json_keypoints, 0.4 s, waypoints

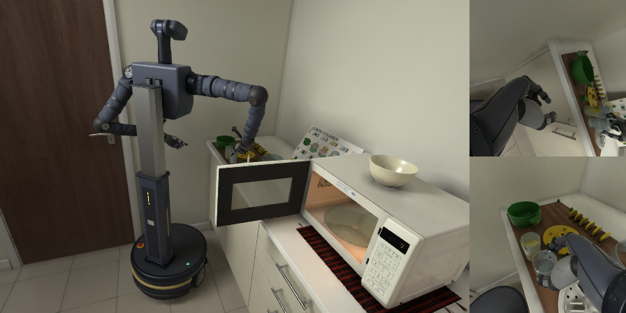R 231 -357 77, 4 57 -82, 100 -7 0, 43, tips 15 16 124, 24 75 126, 6 74 125, -10 40 63, -21 39 57. L 240 8 61, -1 -98 -18, -84 -9 53, 10, tips 15 -30 124, 15 -64 125, 6 -44 74, -10 -40 66, -22 -39 59. Base. Camera -1109 -837 701, 86 30 -41, 36 -93 6
{"right": {"points": [226.4, -425.5, 175.2, 199.9, -354.7, 76.8, 262.9, -359.3, 76.7], "thumb": [15.1, 16.4, 124.4], "index": [23.9, 74.7, 125.7], "middle": [6.1, 74.5, 125.4], "ring": [-10.0, 40.2, 63.4], "little": [-21.0, 39.0, 57.3]}, "left": {"points": [241.6, 126.2, 83.5, 227.6, 6.9, 69.2, 252.5, 9.5, 53.5], "thumb": [15.0, -29.5, 124.3], "index": [15.3, -64.2, 125.4], "middle": [5.8, -43.9, 74.0], "ring": [-9.9, -40.0, 66.0], "little": [-21.7, -39.2, 59.3]}, "base": [0.0, 0.0, 0.000]}

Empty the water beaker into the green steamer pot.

{"right": {"points": [226.9, -426.0, 195.5, 208.2, -355.8, 97.1, 255.7, -359.3, 97.1], "thumb": [18.1, 53.4, 113.4], "index": [21.9, 54.7, 120.7], "middle": [6.1, 54.5, 119.4], "ring": [-9.9, 40.1, 59.0], "little": [-20.0, 39.0, 54.3]}, "left": {"points": [241.7, 126.2, 83.5, 227.6, 7.0, 69.3, 252.5, 9.6, 53.5], "thumb": [14.8, -28.8, 125.0], "index": [15.1, -64.2, 124.6], "middle": [5.7, -43.8, 74.0], "ring": [-10.0, -40.0, 65.3], "little": [-21.3, -38.4, 59.3]}}
